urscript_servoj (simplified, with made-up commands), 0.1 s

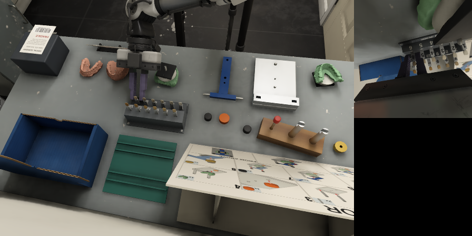R joints -19 104 113 131 147 82 64, 679 -265 44, 79 -15 -60, 20 98 2, 16. Torso joints 647. Base. Camera 1018 -112 609, -42 -7 -90, 2 100 -9
servoj([-0.3266, 1.8125, 1.9739, 2.2903, 2.5727, 1.4252, 1.1255])
rq_move(218)
set_torso([0.647])
set_base([0.000, 0.000, 0.0000])

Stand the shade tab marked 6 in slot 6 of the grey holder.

rq_move(202)
